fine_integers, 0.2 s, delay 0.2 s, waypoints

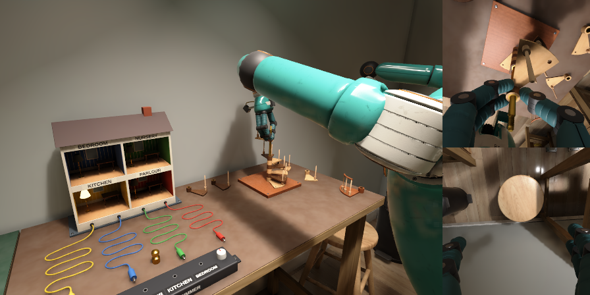R 498 -453 958, 0 0 -100, 0 100 0, 126, tips 0 -75 146, 12 74 147, -12 74 147. L 565 34 967, -26 -8 -96, 32 -95 -1, 8, tips 0 12 145, 12 -11 146, -12 -16 146. Base. Camera -67 642 1183, 81 -51 -29, -54 -84 -2
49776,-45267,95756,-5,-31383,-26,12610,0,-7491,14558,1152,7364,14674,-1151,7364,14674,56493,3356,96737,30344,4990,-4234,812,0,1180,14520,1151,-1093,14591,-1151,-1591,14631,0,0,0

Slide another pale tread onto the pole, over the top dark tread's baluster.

49761,-45217,95776,2,-31412,1,12610,0,-7487,14560,1151,7360,14675,-1152,7360,14675,56519,3346,95878,29917,4905,-5466,0,0,698,14297,1152,-897,14536,-1152,-1116,14410,12,39,1
